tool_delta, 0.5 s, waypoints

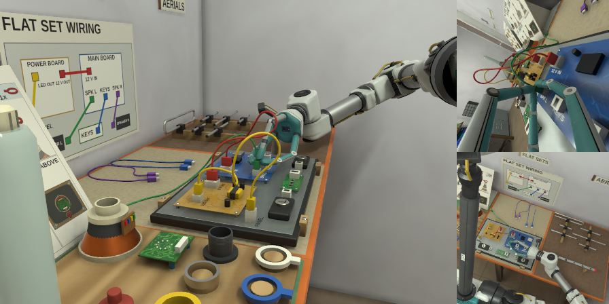R 71 237 741, -48 26 -84, 16 97 20, 5, tips 0 -3 199, 15 3 205, -6 5 200. Base. Camera 1042, 0 29 96, 100 -1 0

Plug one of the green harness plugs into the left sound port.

R499497500500500500495t500511496i484492495m504496498 B500500500
